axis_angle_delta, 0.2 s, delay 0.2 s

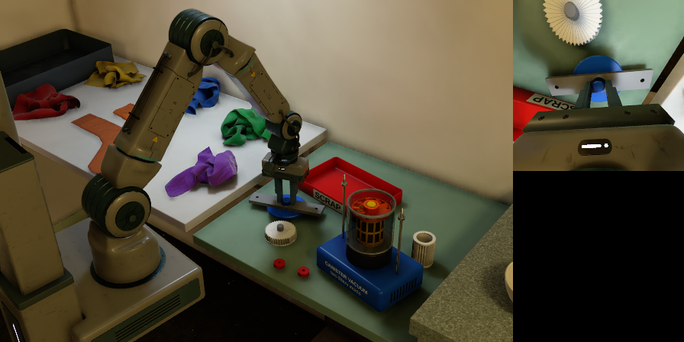R 518 -31 816, 1 0 -100, -44 90 0, 26. Base. Camera -426 -1059 1792, 54 65 -54, 75 -66 -5

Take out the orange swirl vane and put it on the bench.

position: 0.0 0.0 0.4; gripper: 3.9
base: 0.0 0.0 0.0
